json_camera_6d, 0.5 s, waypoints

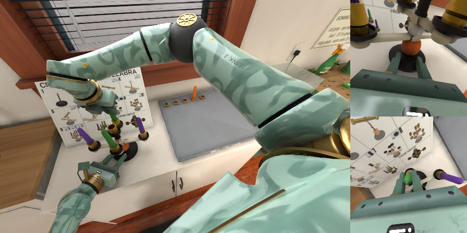R -248 -22 499, 0 35 94, 100 4 -2, 17. L -244 168 558, 27 -48 84, 96 21 -19, 41. Base. Head -37 48. Camera 553, 0 -67 -74
{"right": {"position": [-0.248, -0.022, 0.499], "rotation": [0.039, -0.937, 0.347, 0.999, 0.035, -0.018], "gripper": 0.017}, "left": {"position": [-0.244, 0.168, 0.558], "rotation": [0.085, -0.854, -0.513, 0.958, 0.211, -0.193], "gripper": 0.041}, "base": [0.000, 0.000, 0.000], "head": [-0.639, 0.833]}

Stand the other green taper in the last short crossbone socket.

{"right": {"position": [-0.248, -0.021, 0.502], "rotation": [0.040, -0.934, 0.356, 0.999, 0.036, -0.016], "gripper": 0.038}, "left": {"position": [-0.244, 0.174, 0.565], "rotation": [0.092, -0.865, -0.494, 0.958, 0.213, -0.193], "gripper": 0.040}, "base": [0.000, 0.000, 0.000], "head": [-0.638, 0.834]}
